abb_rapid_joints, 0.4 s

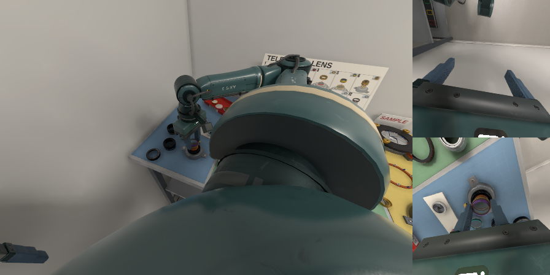R joints 37 86 -43 136 -96 89 -127, 294 -328 914, -1 -1 -100, 7 100 -1, 40. L joints 77 46 -73 127 87 -102 80, 347 152 958, 1 1 -100, 0 100 1, 110. Torso joints 376. Base. Head -58 47. Camera 72 -67 1304, 36 -58 -73, -85 -53 0
T_ROB_R: MoveAbsJ [37.1,86.4,-42.7,135.9,-95.9,88.7,-127.4], vmax, fine, tool0;
T_ROB_R: g_MoveTo 39.6;
T_ROB_L: MoveAbsJ [77.4,45.5,-73.0,127.3,87.3,-102.1,80.2], vmax, fine, tool0;
T_ROB_L: g_MoveTo 110.0;
Set_torso [376.3];
Set_base [0.0,0.0,0.0];
Set_head [-57.8,47.1];

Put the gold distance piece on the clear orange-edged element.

T_ROB_R: MoveAbsJ [36.3,86.3,-43.4,135.8,-97.1,87.7,-127.3], vmax, fine, tool0;
T_ROB_R: g_MoveTo 29.8;
